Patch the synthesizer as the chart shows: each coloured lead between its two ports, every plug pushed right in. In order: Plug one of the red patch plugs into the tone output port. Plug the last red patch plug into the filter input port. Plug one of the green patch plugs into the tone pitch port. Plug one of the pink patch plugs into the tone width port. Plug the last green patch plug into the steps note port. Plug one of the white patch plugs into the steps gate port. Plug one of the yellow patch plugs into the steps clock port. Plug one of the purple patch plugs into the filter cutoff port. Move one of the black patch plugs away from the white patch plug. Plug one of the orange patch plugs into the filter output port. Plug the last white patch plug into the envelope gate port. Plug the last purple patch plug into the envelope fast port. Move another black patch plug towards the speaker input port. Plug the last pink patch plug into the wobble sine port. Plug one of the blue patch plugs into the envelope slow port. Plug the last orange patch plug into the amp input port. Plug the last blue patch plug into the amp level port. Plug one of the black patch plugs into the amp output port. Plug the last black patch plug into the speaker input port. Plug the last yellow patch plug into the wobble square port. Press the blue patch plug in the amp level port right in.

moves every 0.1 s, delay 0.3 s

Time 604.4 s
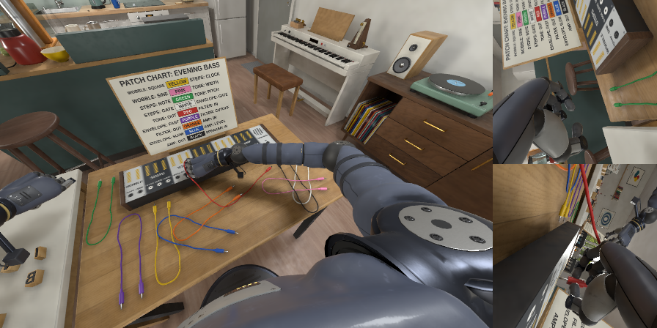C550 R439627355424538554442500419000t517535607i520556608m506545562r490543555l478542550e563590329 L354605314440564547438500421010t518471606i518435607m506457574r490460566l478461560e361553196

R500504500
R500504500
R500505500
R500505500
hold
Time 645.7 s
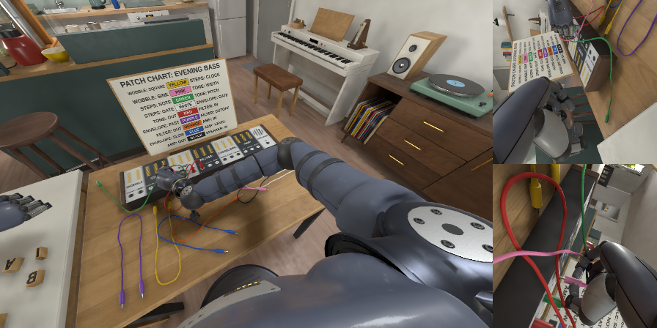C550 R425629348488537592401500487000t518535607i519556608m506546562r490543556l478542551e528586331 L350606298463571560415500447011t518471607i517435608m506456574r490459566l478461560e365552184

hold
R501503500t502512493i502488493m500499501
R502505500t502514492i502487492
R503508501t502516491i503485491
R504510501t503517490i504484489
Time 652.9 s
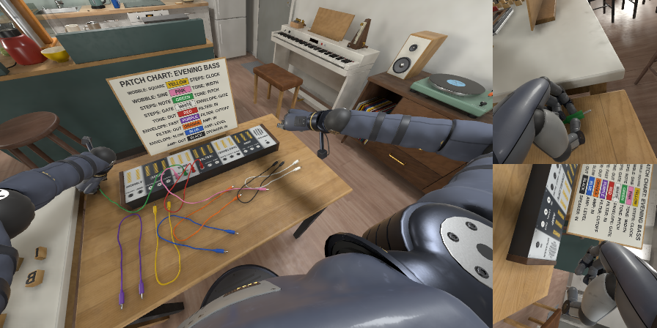C550 R540606388511564576401500514011t518529607i517565608m507543574r490540566l479539559e617551300 L338644346474591531576500564000t517464605i519444608m507456568r490460561l479460555e386563278

hold
L500500500m500499498r500499498l500499498
hold
L502497497503499496500
L504493494506498491500r499499499
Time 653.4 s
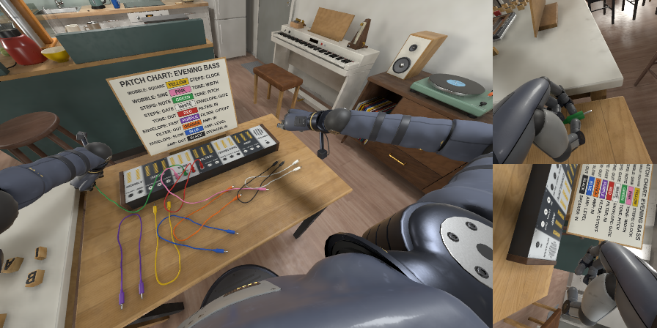C550 R540606388511564576401500514011t518529607i517565608m507543574r490540566l479539559e617551300 L338641346474591531576500564000t518465606i519444608m507456563r490459557l478459552e385562277

L506488491511496486500t502493496i502508495
L510487488515493481500
L513487487517491478500t501491496i502510494
L515488488517490478500t502489495i502512493
L517489488516489478500t501487494i502513492
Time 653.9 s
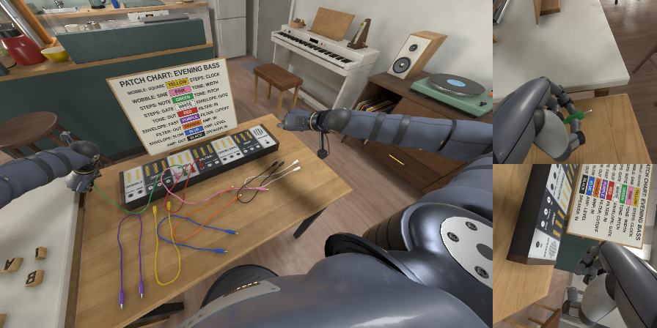C550 R541606388511564576401500514011t518529607i517565608m507543574r490540566l479539559e617551300 L342637342490589544569475567000t518465605i519444608m507455563r490457556l478459551e375555267

L519490488516488477500t502485492i503514490
L522490487515488476500t503484491i504516489
L525491486514488476500t503484491i503516489
L528492486513487476500t503482491i504517489
L531492486512487475500i504517489
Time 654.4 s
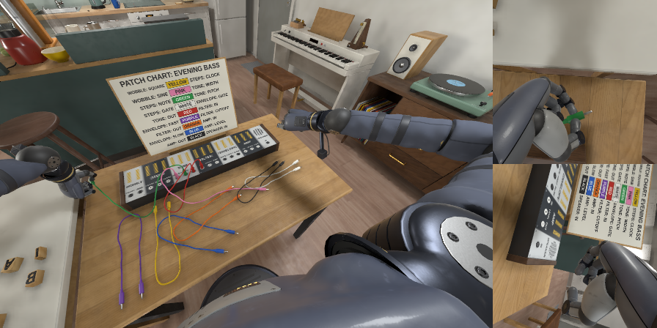C550 R541606388511564576401500514011t518529607i517565608m507543574r490540566l479539559e617551300 L353631337512571570534431564000t518465605i519444607m507455563r490457556l478459551e363553245

L535492487510487475500
L538493487508488474500e496503473
L541494488506488473500
L542495490504487473500
L543497492502487473500
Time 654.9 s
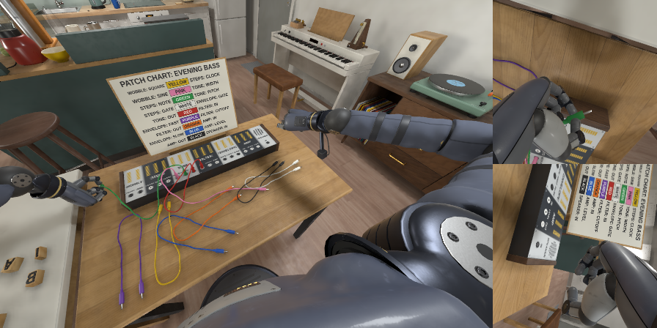C550 R541606388511564576401500514011t518529607i517565608m507543574r490540566l479539559e617551300 L371625330519547586483415550000t518464606i519444608m507455563r490457556l478459551e359555227

L543498495501488473500
L541499498499488473500
L539500501497488472500
L536501505496488473500
L532502508495488474500
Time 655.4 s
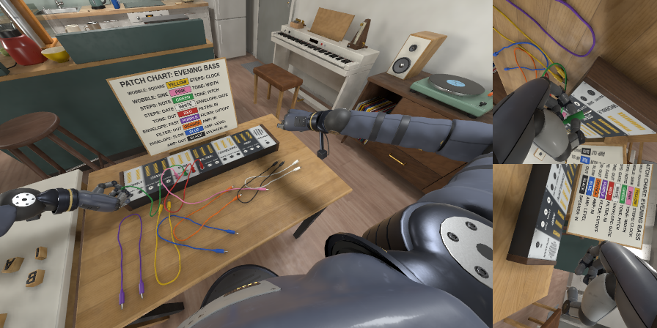C550 R540606388511564576401500514011t518529607i517565608m507543574r490540566l479539559e617551300 L394623327517535592433436537000t518464606i519444608m507455563r490457556l478459551e359559220

L529503512495487474500
L526504516495487475500
L523506522495490478500
L521507527497492483500t503485492i504516489r500499500
L516506525499495489500t502487493i503515490
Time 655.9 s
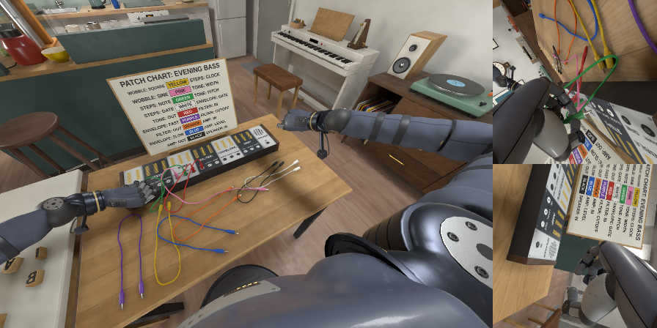C550 R540606388511564576401500514011t518529607i517565608m507543574r490540566l479539559e617551300 L411624332512537592404481520000t518464606i519444608m507455563r490457556l478459551e361569225

L510505519500498494500t502485491
L505503510t501485492i503515491
L502500503t501490495i502511494m500499499r500500499l500499499
Lt501492496i501509495l500499500
Li500510495
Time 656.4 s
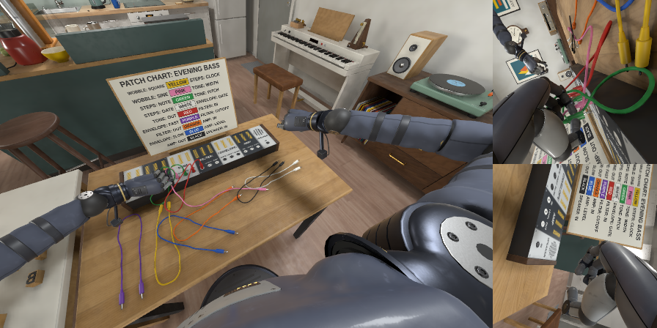C550 R540606388511564576401500514011t518529607i517565608m507543574r490540566l479539559e617551300 L419627343512538592401501513000t518464606i519444608m507455563r490457556l478459551e365579234

hold
hold
L500500500
L500501500
L500503500500500498500
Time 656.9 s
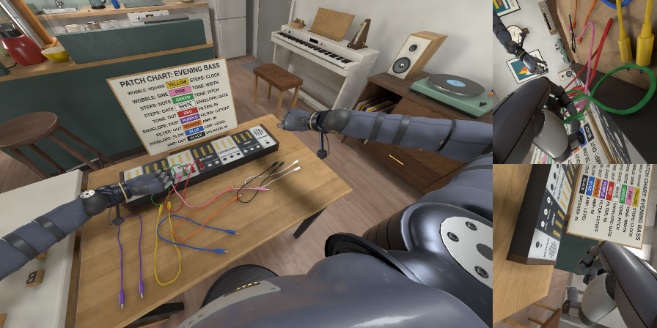C550 R541606388511564576401500514011t518529607i517565608m507543574r490540566l479539559e617551300 L419627343512538592401500513001t517465606i519445608m507454562r490457555l478458551e365578234

L500505500500499497500
L500505500
L500504500500500499500
L500505500
L500505500
hold
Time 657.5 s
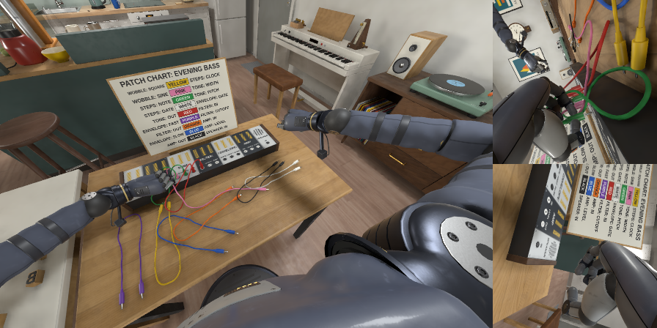C550 R540606388511564576401500514011t518529607i517565608m507543574r490540566l479539559e617551300 L419629344513537592401503512001t517465606i519445608m507454562r490457555l478458551e366581234

Lt502489495i502510494m500501501r500500501
L500502500t502488494i502512493l501501500
Lt502486492i503513491
Lt503484491i503515490
Lt503483490i501517488
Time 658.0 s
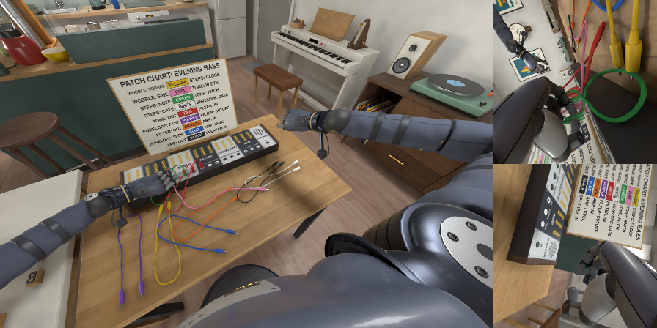C550 R540606388511564576401500514011t518529607i517565608m507543574r490540566l479539559e617551300 L419630344513537592401503513000t517465606i519445609m507455562r490457556l478458551e366582234

Lt504481489i504518488
hold
hold
L499502499i504518487
L498505499
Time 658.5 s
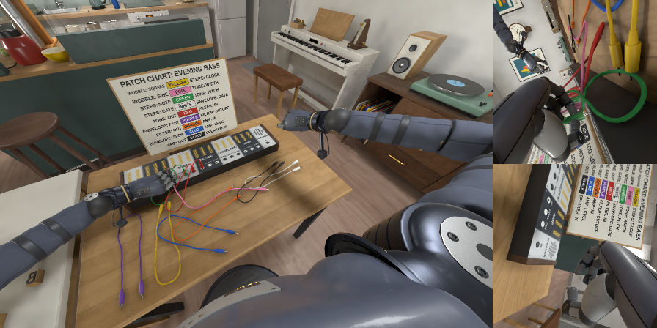C550 R540606388511564576401500514011t518529607i517565608m507543574r490540566l479539559e617551300 L419630344513537592401503513000t516465606i519445608m507455563r490457556l478459551e366582234

L497508499
L497510499
L496510500
L495511499
L494511499
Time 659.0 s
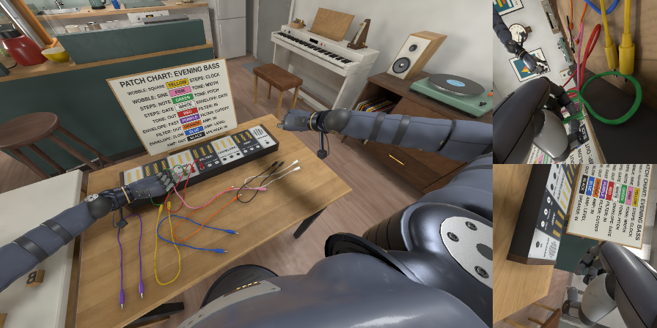C550 R540606388511564576401500514011t518529607i517565608m507543574r490540566l479539559e617551300 L418632344513537592401504513000t516464606i519444609m507455563r490457556l478459551e367583234

L494512500
L494512501
L495510501
L496510501
L497511500
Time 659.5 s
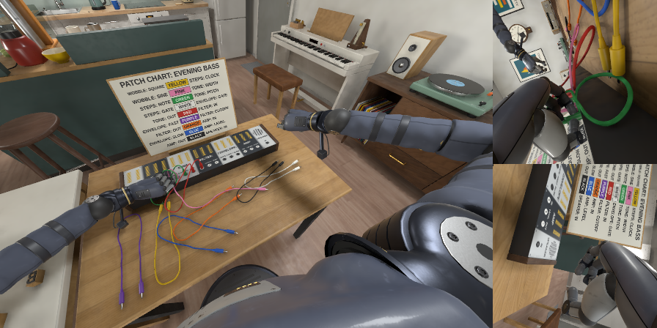C550 R540606388511564576401500514011t518529607i517565608m507543574r490540566l479539559e616551300 L418633344514537592401504513000t516463606i518443609m507455563r490457556l478459551e367584234

hold
L496512499
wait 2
R499502501503497501500 L497506500i504519487
R500503500506494502500 L499501500t504489494i503512492m500501503r500501502l500501501
R500503499506494502500 L500500500t503500500i500500497m500502507r500501504l501502505
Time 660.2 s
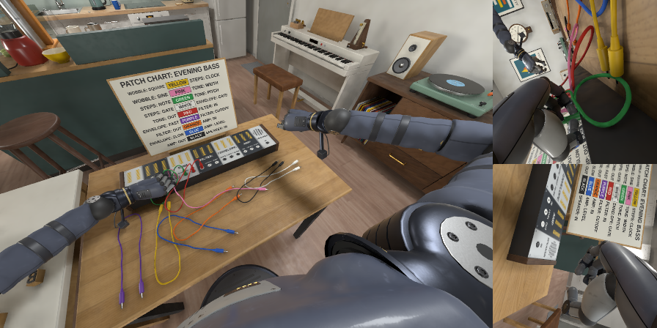C550 R540606388511564576401500514011t518529607i517565608m507543574r490540566l479539559e616551300 L418633344513536592401504513000t515463606i518444609m507455563r490457556l478459551e367585235

R500502498504495501500 Lt502507501i499492499m500501507r500502508l501503506
R501502498503495501500 Lt501508502i499491500r500501505l501501507
R501503498503495501500 Lt501508502i499492500m500500502l500500504
R501503498503495500500 L500500500t500503499i499494500m500500505r500500502l500499503
R501502499503495500500 Lt500500499l500500501
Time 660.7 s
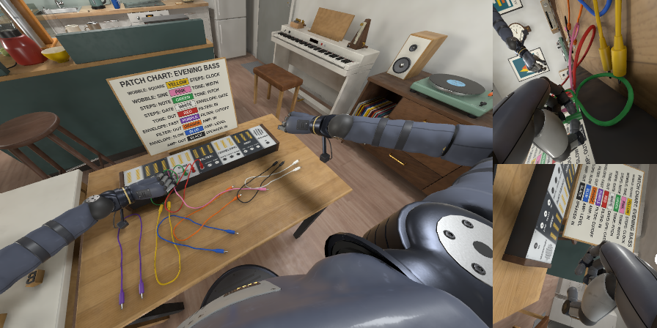C550 R541607388502557582400497504011t518529607i517565608m507543574r490540566l479539559e619552297 L418633343513538592401503512004t517467606i518439607m507457569r490459562l479461556e367584234

R501501500504496501500 Lr500500502
R501501500504496501500 Lr500501501
R501502498503496501500 Li500501501r500501501
R501504497503494500500 L500500499
R502506495503490499500e500498499 L500500498i500502501e497496500
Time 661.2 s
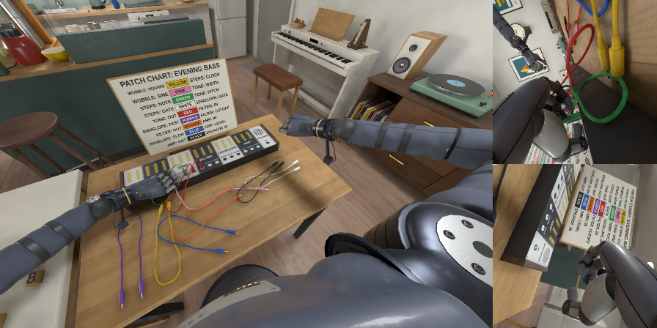C550 R541608387494552585400496495011t518529607i517565608m507543574r490540566l479539559e619552296 L418633343513537592401503513012t517472607i517432607m507457575r490459565l479461560e367584234

R503507495503487498500 L500500498i500502500e496498499
R503508493503485497500 L499500497
R504509492503483495500 L499496494i500501499
R504512491502480493500e497497505 L498496486i500501499
R504515489501476490500e495496510 L494493477500499500500
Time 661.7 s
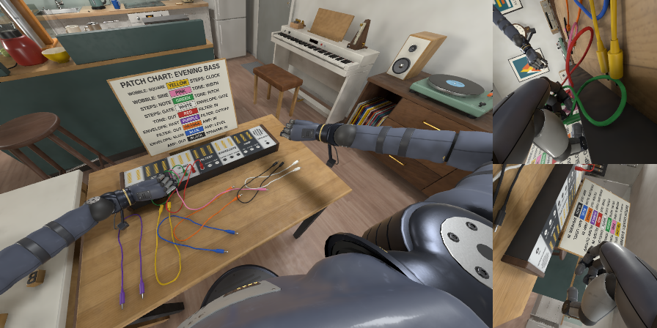C550 R541610385481546586402497480011t518529607i517565608m507543574r490540566l479539559e620552295 L418633342513537592401503513011t517471607i517434608m507457575r490460566l479461559e366582233

R505517489499475488500e492495515 L486488471498497500500e495494485
R505517490497475486500e490497517 L479484468496495501500e488477466
R505514492496477483500e488498518 L469481469495491501500
R504516491495478482500e487497521 L462480472494489501500
R503513493495479481500e484495524 L459481474493489500500
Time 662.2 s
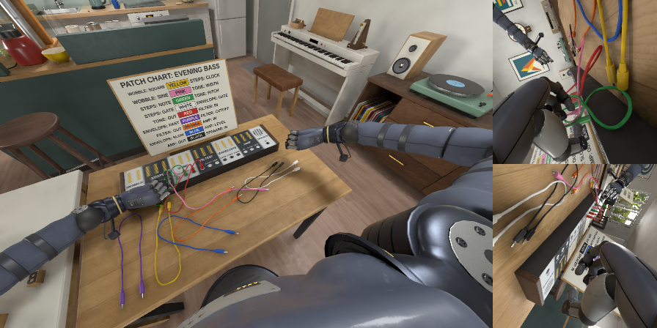C550 R543618379455551573420513441011t518529607i517565608m507543574r490540566l479539559e616551300 L414629332510539591401503509010t517471607i517435607m507457575r490460566l479461559e362576220

R502513493494480480500e482495525 L457482476493489500500
R501512494494482479500e480497525 L456483478493489500500
R501511494494482478500 L455484478494490499500
R501510495494483477500 L455484478494490499500
R500509496494484477500e472495526 L454484479493489499500
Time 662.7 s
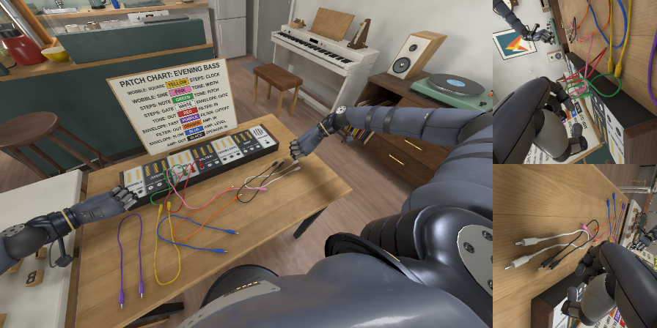C550 R545627373452574547458528413011t518529607i517565608m507543574r490540566l479539559e608549313 L391619316491550586401502488010t517471607i517435607m507457575r490460566l479461559e360559202

R499509496495484477500e471499525 L453485480493488499500
R499510496495484476500 L454485481493487499500
R500509496495484476500 L458485483492485498500
R500509496496485476500e465504522 L464488485492485497500
R500509497497486475500e465506518 L475492490493487497500
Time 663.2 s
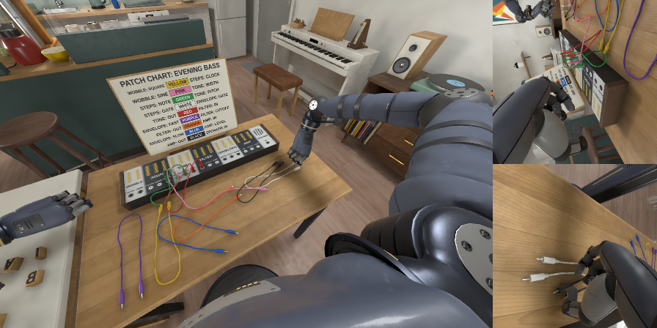C550 R547633370478594526501527404011t518529607i517565608m507543574r490540566l479539559e593547327 L365611304475561575406501467010t517471607i517435607m507457575r490460566l479461559e363551189

R500510497498487475500e463508518 L486495495495491498500
R500511497498487476500e464513515 L495498498498495499500e500498498
R499512497498489479500e468515511
R500512497499493484500e474514508 L501500500500500500500
R500510498499497490500e481510505
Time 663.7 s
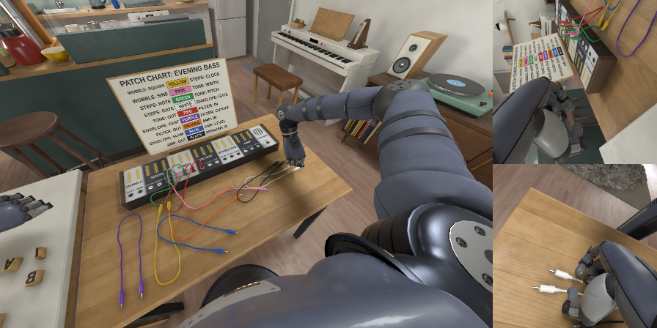C550 R549638368518597519537511408011t518529607i517565608m507543574r490540566l479539559e574550337 L350606298462571560415500447010t517471607i517435607m507457575r490460566l479461559e365548185

Re491504502 L500500500
R500501500500500499500
hold
hold
R505505497
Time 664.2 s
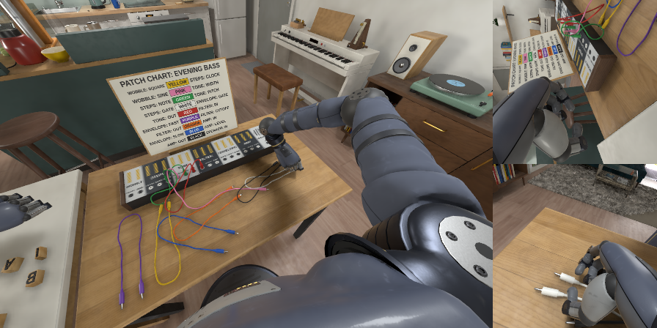C550 R549643367536591519546500411011t518529607i517565608m507543574r490540566l479539559e565555339 L350606298462571560415500447010t517471607i517435607m507457575r490460566l479461559e365549185

R510510495
R511514494
R508516496t500504500i501496500
R504514498i501495500
R501511499t500504500i501495500
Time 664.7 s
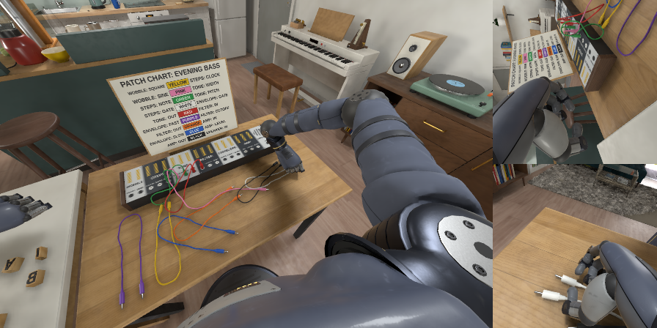C550 R552646366536591519546500411011t518529607i517565608m507543574r490540566l479539559e567557338 L350606298462571560415500447010t517471607i517435607m507457575r490460566l479461559e365549185

Rt500502500i500495500
R501505500i500495500
Rt499501500i500495500
Ri501497498
Rt500508496i502491495m500500498r500500498l500500498
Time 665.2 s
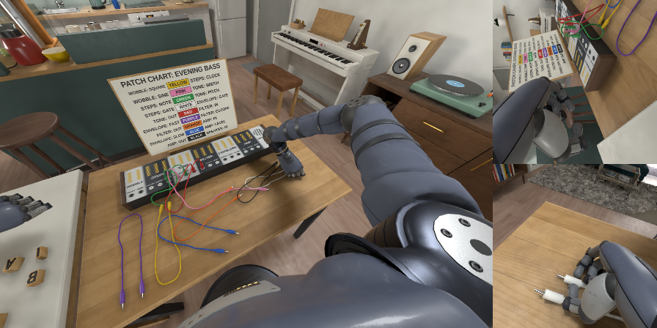C550 R554651365536591520546501411002t518534606i518559608m507543574r490540566l479539559e567559339 L350607298462571560415500447010t517471607i517435607m507457575r490460566l479461559e365549186

R501503500t501515492i503485491m500500497r500500497
R501499500t502517491i503483490m500500497r500500497l501500497
R501495500t502517491m500500497r500500497
R500487500t502518490i503483489m500500497r500500497l501501498
R500480500m500500497r500500497l500500498
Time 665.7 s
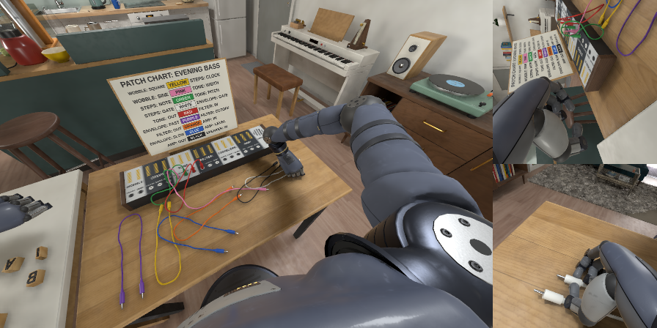C550 R554651365536591519546500411000t518535605i519556607m507543572r490540564l478539558e567559338 L350607298462571560415500447010t517471607i517435607m507457575r490460566l479461559e365549185

R500480500m500500497r500500497l500500498
R500485500
R500492500m500500497r500501497l500501498
R500497500
hold
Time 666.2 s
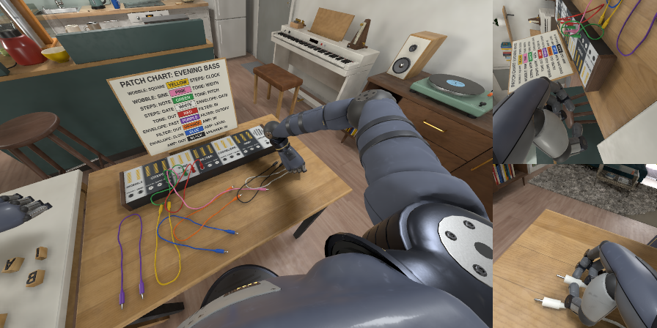C550 R554643365536591519546500411000t518535606i519556608m507543567r490540560l479540554e570554338 L350606298462571560415500447010t517471607i517435607m507457575r490460566l479461559e365549185

Rm500501498r500501498l500501498
R500499500500500501500
R498493498501499505500
R495485495502499510500m500501499r499502499
R492476491503499518500
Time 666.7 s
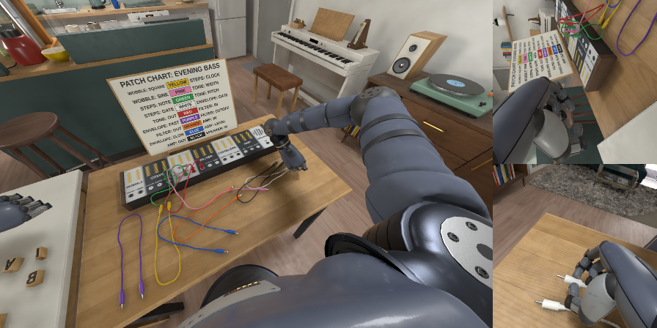C550 R553642365536591519546500411000t518535606i519556608m507544564r490541557l478541551e570553338 L350606298462571560415500447010t517471607i517435607m507457575r490460566l479461559e365549185

R489471489505500524500
R487472489506503527500
R487476489506505528500
R486479490506506528500
R485480490506507528500
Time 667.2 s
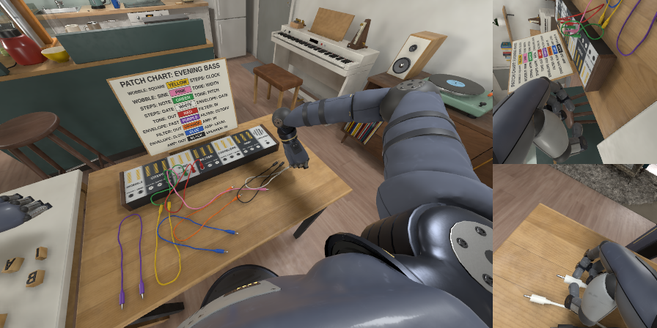C550 R548631361507596526544520412000t518535606i519556608m507545562r490543556l478542551e590546328 L350606298462571560415500447010t517471607i517435607m507457575r490460566l479461559e365549185

R483481489506507528500
R480481487505507528500
R474480484505506528500
R468479482506505528500
R462479481505504527500
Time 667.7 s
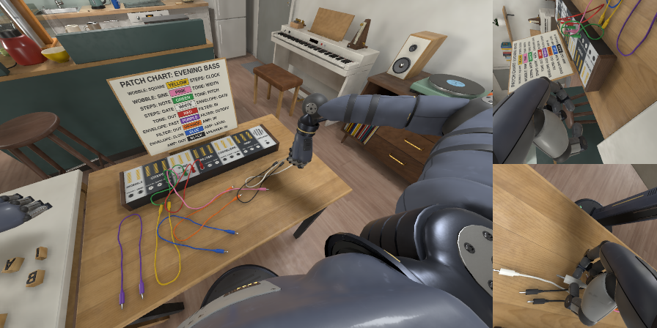C550 R537619356462584539514547413000t518535606i519556608m507545562r490543556l478542551e610548310 L350606298462571560415500447010t517471607i517435607m507457575r490460566l479461559e364549185

R457481479504503527500
R454484478502501525500
R452487479500501523500
R450490479498501521500e490500518
R448493479496501519500e483501526
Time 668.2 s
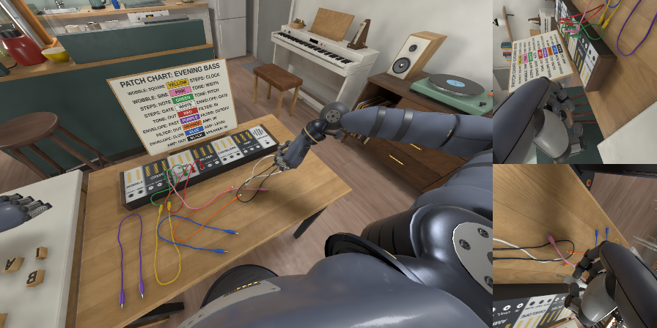C550 R516606346430551550480554418000t518535606i519556608m507545562r490543556l478542551e616550301 L350606298462571560415500447010t517471607i517435607m507457575r490460566l479461559e364549185

R447496481495502518500e477504531
R447499482494502517500
R447502482493503515500
R446504482492505514500
R445506484491507513500
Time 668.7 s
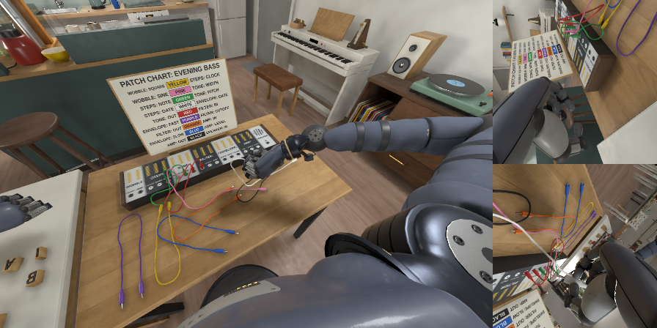C550 R487600335418525551459538417000t518535606i519556608m507545562r490543556l478542551e606552314 L350606298462571560415500447010t517471607i517435607m507457575r490460566l479461559e365549185

R445508485490508512500
R445510487489510511500
R445512489488513509500
R445515491488516507500
R445517494488519505500
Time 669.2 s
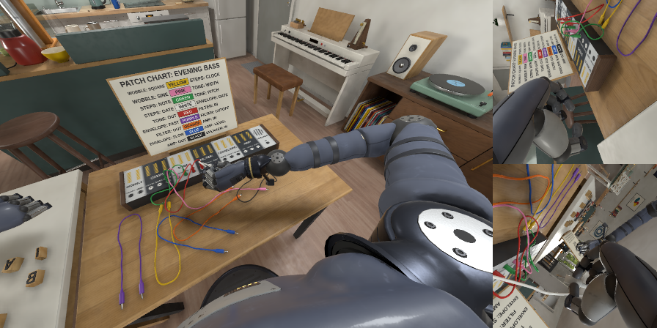C550 R458602328420514559442512419000t518535606i519556608m507545562r490543556l478542551e583571329 L350606298462571560415500447010t517471607i517435607m507457575r490460566l479461559e365549185

R446519498488522502500e427533500
R449521502488524499500e426528493
R454522506489525496500e429523487
R460523509490525494500e434518483
R466524515494521492500
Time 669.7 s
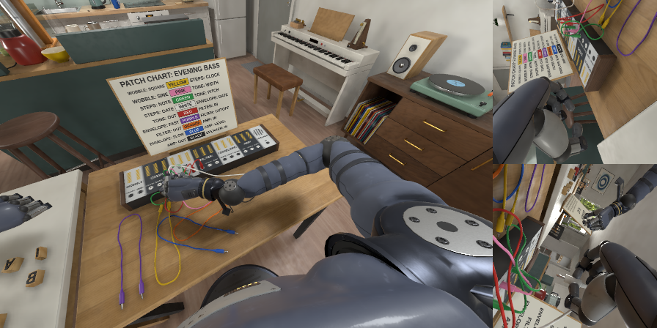C550 R430611327444523580417490445000t518535606i519556608m507545562r490543556l478542551e546590331 L350606298462571560415500447010t517471607i517435607m507457575r490460566l479461559e365548185

R470524520497517491500
R478521519499512493500
R486515514501507495500
R493508507
hold
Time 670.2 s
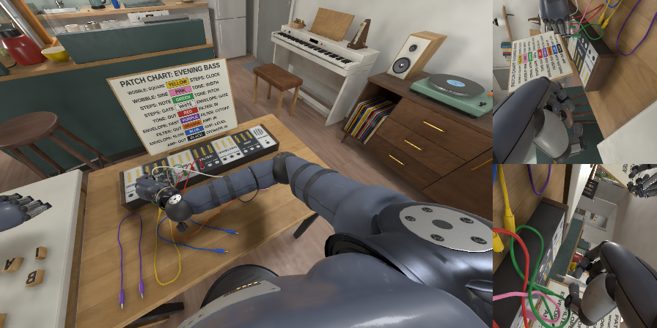C550 R413623337483538591402497482000t518535606i519556608m507545562r490543556l478542551e519595323 L350606298462571560415500447010t517471607i517435607m507457575r490460566l479461559e365548185

hold
hold
hold
hold
R499503501
R499505502
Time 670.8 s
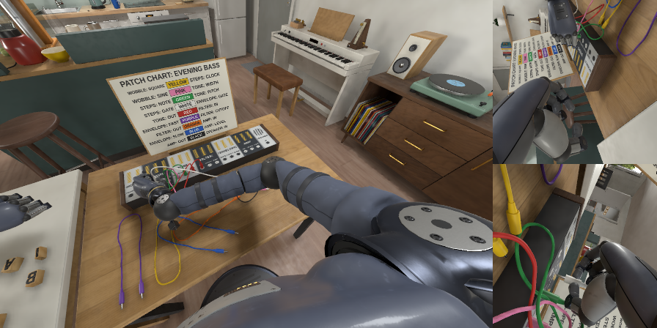C550 R410626340488537592401501486000t518535606i519556608m507545562r490543556l478542551e516595322 L350606298462571560415500447010t517471607i517435607m507457575r490460566l479461559e365549185

R499505501
R499504500
R500504499
R500505499
hold
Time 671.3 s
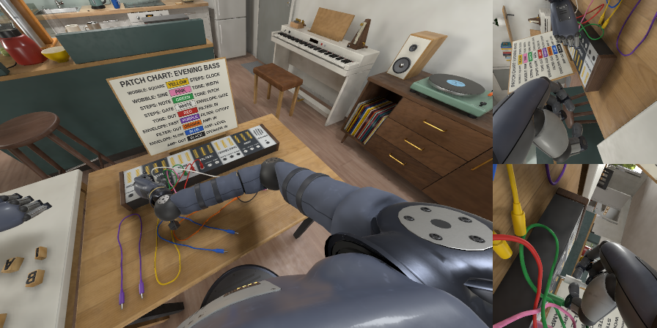C550 R410628340488537592401501486000t518535606i519556608m507545562r490543556l478542551e516596321 L350606298462571560415500447010t517471607i517435607m507457575r490460566l479461559e365548185

hold
hold
R501504500
R502506500
R503509500
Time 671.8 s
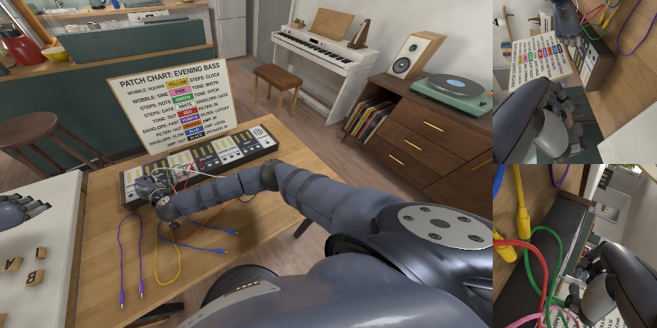C550 R410629340487537592401500486000t518535606i519556608m507545562r490543556l478542551e515597321 L350606298462571560415500447010t517471607i517435607m507457575r490460566l479461559e365549185

R504511500
R504510500
R505511500499501500500
R505512501e503501500
R506512502
